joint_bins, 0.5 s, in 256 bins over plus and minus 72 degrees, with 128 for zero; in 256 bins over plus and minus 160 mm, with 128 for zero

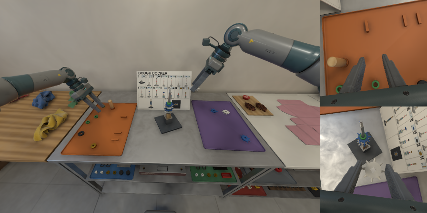R joints 104 43 -86 92 -71 79 -20, 668 -168 297, 13 40 -91, 95 -32 0, 57. L joints 99 52 -113 63 -52 76 -87, 694 425 105, -1 -43 -90, -100 1 0, 42. Torso joints 703. Base. Head 1 40. Camera 141 3 589, 77 2 -64, 2 -100 0

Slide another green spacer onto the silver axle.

131 110 126 129 122 122 152 104 120 126 128 109 132 131 113 84 129 128 128 128 128 128
